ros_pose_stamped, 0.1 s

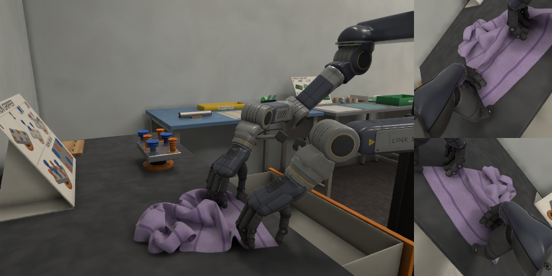R 678 -30 875, 0 0 -100, 95 32 0, 44, tips 15 17 124, 21 76 125, 4 76 125, -13 77 122, -28 79 109. L 695 145 875, 0 0 -100, -91 40 0, 44, tips 15 -17 125, 21 -76 125, 4 -76 125, -12 -77 122, -27 -79 109. Base. Camera 1007 571 1213, -39 -89 -25, -92 40 0
right_pose: {position: {x: 0.6781, y: -0.0303, z: 0.8749}, orientation: {x: -0.583, y: -0.812, z: 0.001, w: 0.001}}
right_gripper: {position: 0.0441}
right_thumb: {thumb_x: 0.0146, thumb_y: 0.0168, thumb_z: 0.1241}
right_index: {index_x: 0.0206, index_y: 0.0760, index_z: 0.1252}
right_middle: {middle_x: 0.0038, middle_y: 0.0760, middle_z: 0.1249}
right_ring: {ring_x: -0.0128, ring_y: 0.0772, ring_z: 0.1220}
right_little: {little_x: -0.0275, little_y: 0.0788, little_z: 0.1093}
left_pose: {position: {x: 0.6951, y: 0.1448, z: 0.8750}, orientation: {x: -0.546, y: 0.838, z: 0.001, w: 0.000}}
left_gripper: {position: 0.0435}
left_thumb: {thumb_x: 0.0147, thumb_y: -0.0172, thumb_z: 0.1245}
left_index: {index_x: 0.0209, index_y: -0.0756, index_z: 0.1251}
left_middle: {middle_x: 0.0042, middle_y: -0.0759, middle_z: 0.1248}
left_ring: {ring_x: -0.0123, ring_y: -0.0768, ring_z: 0.1217}
left_little: {little_x: -0.0274, little_y: -0.0792, little_z: 0.1092}
base: {forward: 0.0000, left: 0.0000, turn_left: 0.000}

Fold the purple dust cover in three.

right_pose: {position: {x: 0.6776, y: -0.0313, z: 0.8693}, orientation: {x: -0.583, y: -0.812, z: 0.002, w: 0.001}}
right_gripper: {position: 0.0381}
right_thumb: {thumb_x: 0.0146, thumb_y: 0.0218, thumb_z: 0.1241}
right_index: {index_x: 0.0206, index_y: 0.0710, index_z: 0.1252}
right_middle: {middle_x: 0.0038, middle_y: 0.0720, middle_z: 0.1249}
right_ring: {ring_x: -0.0128, ring_y: 0.0712, ring_z: 0.1220}
right_little: {little_x: -0.0275, little_y: 0.0748, little_z: 0.1093}
left_pose: {position: {x: 0.6946, y: 0.1451, z: 0.8713}, orientation: {x: -0.546, y: 0.838, z: 0.002, w: -0.001}}
left_gripper: {position: 0.0376}
left_thumb: {thumb_x: 0.0147, thumb_y: -0.0232, thumb_z: 0.1245}
left_index: {index_x: 0.0209, index_y: -0.0716, index_z: 0.1261}
left_middle: {middle_x: 0.0042, middle_y: -0.0719, middle_z: 0.1258}
left_ring: {ring_x: -0.0123, ring_y: -0.0718, ring_z: 0.1217}
left_little: {little_x: -0.0274, little_y: -0.0742, little_z: 0.1092}
